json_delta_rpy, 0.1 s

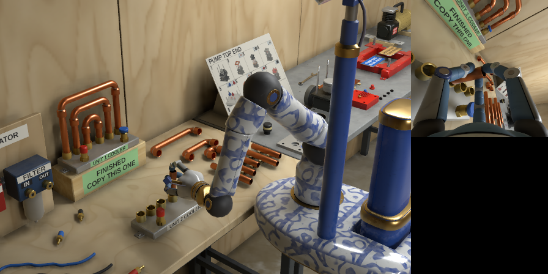R 400 274 124, 95 -30 -14, -19 -84 51, 19, tips 0 -18 146, 13 8 145, -17 8 146. Base. Camera -665 1375 1053, 57 -67 -47, -76 -65 0

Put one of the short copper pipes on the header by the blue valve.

{"arm": {"position": {"x": 1.1, "y": -1.3, "z": -1.1}, "grip": 0.03}}
